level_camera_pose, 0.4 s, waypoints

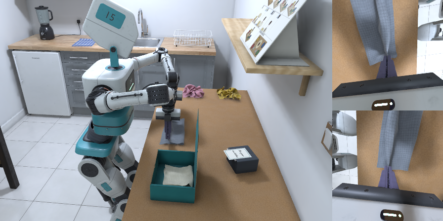R 13 824 1251, 0 100 0, 99 0 -10, 3. L 36 823 1493, 0 100 1, -100 -1 10, 3. Base. Camera 1673, 0 47 88, 100 0 0
R503706563500600500599500490003 L509706623500600501400499510003 B500500500

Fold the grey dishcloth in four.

R499712563500600500599500490000 L505712624499600501400499510001
